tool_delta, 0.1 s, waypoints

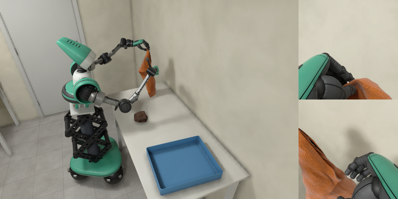R -16 775 1563, -48 51 71, 83 0 56, 46, tips 15 17 124, 21 77 125, 4 78 125, -13 78 122, -27 80 109. L -34 635 1692, 71 70 0, -70 71 0, 1, tips 15 -39 125, 22 -56 127, 2 -54 128, -13 -48 122, -28 -49 109. Base. Camera 1123, -2 57 82, 100 3 0

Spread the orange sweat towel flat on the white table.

R518519502528501483499t500500500i500500500m500500500r500500500l500500500 L500500500498500500499t507454473i497531485m504520489r500501500l500500500 B500500500
